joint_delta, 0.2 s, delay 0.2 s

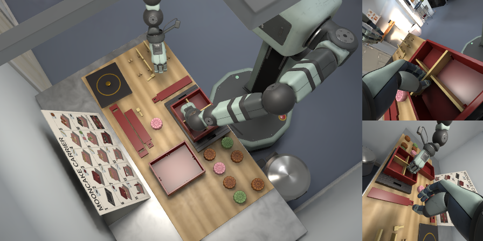R joints 93 71 92 120 56 -4 -91, 443 -221 175, 0 0 -100, 61 79 0, 18, tips 13 24 104, 18 55 105, 4 55 105, -10 56 102. L joints 105 3 38 77 8 -39 -98, 479 -17 69, -4 11 -99, 27 96 10, 0, tips 14 -34 104, 18 -47 103, 4 -46 101, -10 -56 102. Torso joints 817. Base. Camera 806 310 1351, -21 -26 -94, -72 69 -3

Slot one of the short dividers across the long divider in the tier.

Rt500500500i501500500m500500500r500500500 L488497495493496505496500t501484493i499507497m499506497r500500500 B500500500
